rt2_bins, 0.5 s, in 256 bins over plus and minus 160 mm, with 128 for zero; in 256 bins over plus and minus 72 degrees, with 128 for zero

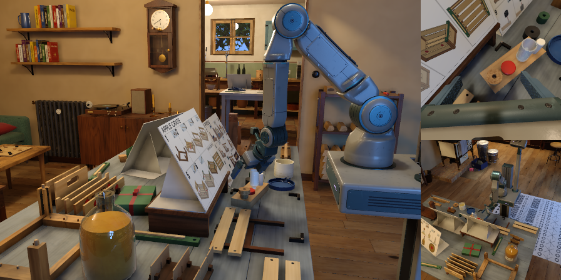R 462 -73 144, 42 -50 -76, -76 -65 1, 110. Camera 344 1156 563, 20 -95 -23, -98 -21 0

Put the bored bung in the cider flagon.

0 132 119 107 129 127 128 102
